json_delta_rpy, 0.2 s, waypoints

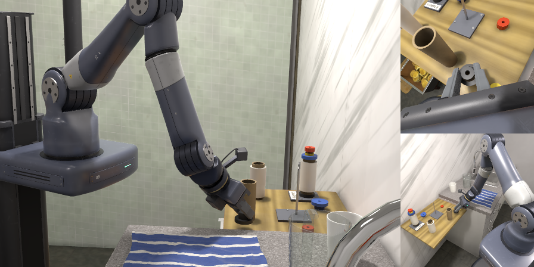R 526 78 49, 26 65 -71, 92 -38 -1, 27. Base. Camera 942 -938 476, -46 86 -21, 88 47 1

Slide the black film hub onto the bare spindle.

{"arm": {"position": {"x": 7.0, "y": 10.1, "z": 41.4}, "rotation": {"roll": 0.0, "pitch": 0.0, "yaw": 2.0}, "grip": 0.16}, "base": {"forward": -0.2, "left": -0.1, "turn_left": 0.0}}
